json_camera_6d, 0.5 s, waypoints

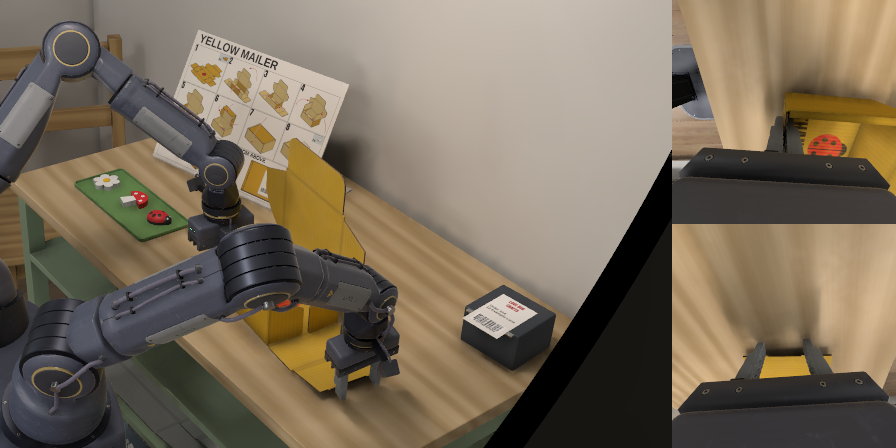R 36 262 1789, -6 71 70, -87 32 -39, 54. L -211 88 1990, -6 85 52, 84 -23 49, 3. Base. Camera 1161, 7 -86 -51
{"right": {"position": [0.036, 0.262, 1.789], "rotation": [0.494, 0.633, -0.596, -0.867, 0.315, -0.385], "gripper": 0.054}, "left": {"position": [-0.211, 0.088, 1.990], "rotation": [-0.536, -0.465, 0.705, 0.842, -0.234, 0.486], "gripper": 0.003}, "base": [0.000, 0.000, 0.000]}

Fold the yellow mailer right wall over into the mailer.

{"right": {"position": [0.028, 0.246, 1.793], "rotation": [0.424, 0.845, -0.326, -0.877, 0.293, -0.382], "gripper": 0.054}, "left": {"position": [-0.210, 0.092, 1.990], "rotation": [-0.537, -0.460, 0.707, 0.842, -0.236, 0.485], "gripper": 0.000}, "base": [0.000, 0.000, 0.000]}
